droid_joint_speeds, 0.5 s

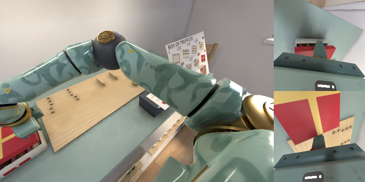R joints 117 -1 -111 77 -121 80 149, 613 46 870, 41 0 -91, 91 0 41, 0. L joints 93 49 -77 103 94 -98 -6, 615 246 872, 41 1 -91, 91 0 41, 0. Torso joints 201. Base. Head -46 42. Camera 188 -60 1240, 51 -54 -66, -72 -69 0

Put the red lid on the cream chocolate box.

[0.00, -0.02, -0.02, 0.02, -0.05, -0.01, 0.05, 1.00, -0.05, 0.03, 0.01, 0.03, -0.08, 0.08, -0.01, 1.00, 0.000, 0.000, 0.000, 0.000, 0.00, 0.00]
